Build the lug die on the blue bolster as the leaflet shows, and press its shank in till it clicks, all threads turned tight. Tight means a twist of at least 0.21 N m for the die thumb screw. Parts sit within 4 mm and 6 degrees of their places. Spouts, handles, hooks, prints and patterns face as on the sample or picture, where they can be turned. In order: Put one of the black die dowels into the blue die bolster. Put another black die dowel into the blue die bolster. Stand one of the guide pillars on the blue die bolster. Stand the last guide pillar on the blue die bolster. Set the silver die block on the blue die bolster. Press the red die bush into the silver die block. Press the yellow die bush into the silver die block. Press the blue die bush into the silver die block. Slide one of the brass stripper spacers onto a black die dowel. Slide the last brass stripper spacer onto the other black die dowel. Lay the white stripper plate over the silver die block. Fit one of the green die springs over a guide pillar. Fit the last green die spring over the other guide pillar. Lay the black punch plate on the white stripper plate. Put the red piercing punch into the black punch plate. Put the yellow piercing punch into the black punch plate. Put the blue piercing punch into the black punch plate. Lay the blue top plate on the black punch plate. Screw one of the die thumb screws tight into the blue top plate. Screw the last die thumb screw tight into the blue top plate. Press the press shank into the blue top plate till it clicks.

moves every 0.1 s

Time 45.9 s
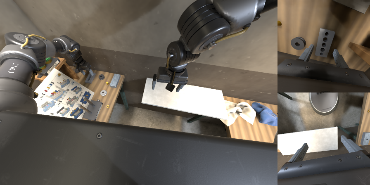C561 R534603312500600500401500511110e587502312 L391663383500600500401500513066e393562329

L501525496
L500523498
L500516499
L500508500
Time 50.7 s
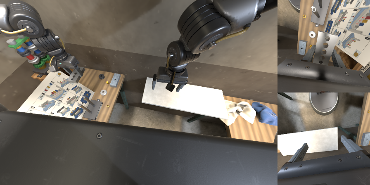C562 R534603312500600499401500511110e587501311 L406615342500600500401500513052e364528302

B477500501
B471500502
B465500502
B458500503
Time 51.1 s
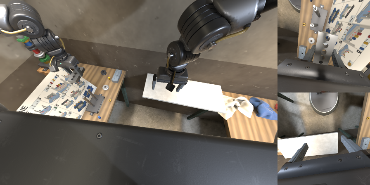C562 R534603312500600500401500511110e587501314 L406614342500600500401500513052e364528305

B453500503
B448500503
B444500503
B439500504
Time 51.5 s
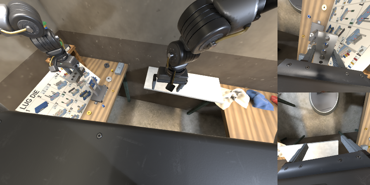C562 R534603312500600500401500511110e587501311 L406614342500600500401500513052e364528302

B436500504
B433500504
B429500504
B428500505
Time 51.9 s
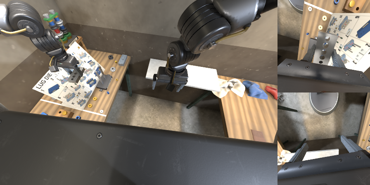C562 R534603312500600500401500511110e587501315 L406614342500600500401500513052e364528306

B425499505
B425499505
B425500503
B426500502
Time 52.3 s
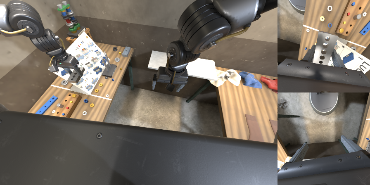C561 R534603312500600500401500511110e588501316 L406614342500600500401500513052e365528307

B426500504
B429500505
B430500504
B432500504
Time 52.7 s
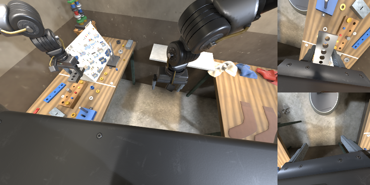C562 R534603312500600500401500511110e587501315 L406614342500600500401500513052e364528306

B436500504
B441500504
B445500504
B449500503
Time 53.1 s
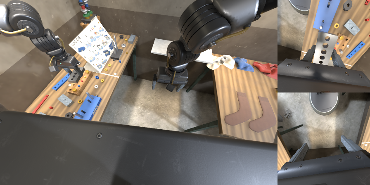C561 R534603312500600500401500511110e587501315 L406614342500600500401500513052e364528306

B455500502
B461500502
B466500502
L501498501 B472500502
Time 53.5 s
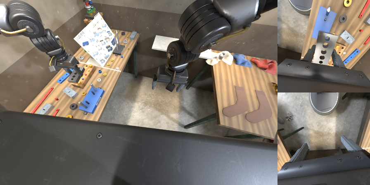C561 R534603312500600500401500511110e587501314 L406614342500600500401500513052e364528305

B479500502
B486500501
B492500500
hold
